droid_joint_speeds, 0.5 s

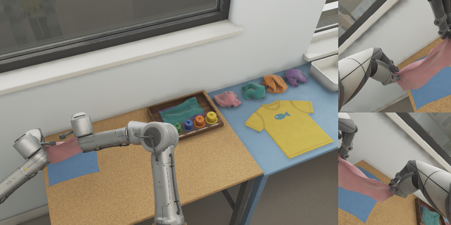R joints 124 44 -118 97 75 -47 88, 769 -66 250, 15 0 -99, 99 1 15, 0, tips 17 44 133, 26 53 135, 3 49 134, -11 49 131. L joints 82 45 -58 98 50 -85 67, 768 111 231, 15 0 -99, -99 0 -15, 0, tips 17 -40 135, 25 -53 135, 9 -54 137, -12 -51 132. Torso joints 562. Base. Camera -225 -116 1338, 64 -24 -73, -37 -93 -2

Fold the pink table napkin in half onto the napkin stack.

[-0.05, -0.05, 0.01, -0.13, 0.01, 0.02, -0.06, 1.00, 0.000, 0.000, 0.000, 0.000, 0.000, 0.000, 0.000, 0.000, 0.000, 0.000, 0.000, 0.000, 0.01, -0.04, -0.01, -0.12, -0.03, 0.06, -0.06, 0.99, 0.000, 0.000, 0.000, 0.000, 0.000, 0.000, 0.000, 0.000, 0.000, 0.000, 0.000, 0.000, 0.000, 0.000, 0.000, 0.000]
